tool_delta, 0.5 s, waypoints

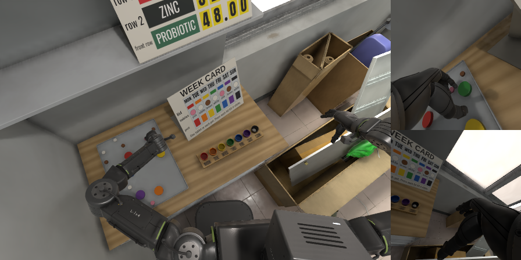R 472 637 272, 0 100 0, -6 0 100, 81, tips 13 -10 103, 18 89 104, 3 90 105, -11 90 102, -24 88 86. L -231 939 342, 0 100 -1, 61 -1 -80, 28, tips 12 -11 104, 13 -68 106, 5 -36 62, -8 -34 56, -18 -33 50. Base. Camera 1009, -2 92 39, 100 3 0

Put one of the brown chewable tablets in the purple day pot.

R500501500500500500500t500500500i500500500 L521403537501500486501t500499500i500500499m500500500r500500500l500500500 B500500500
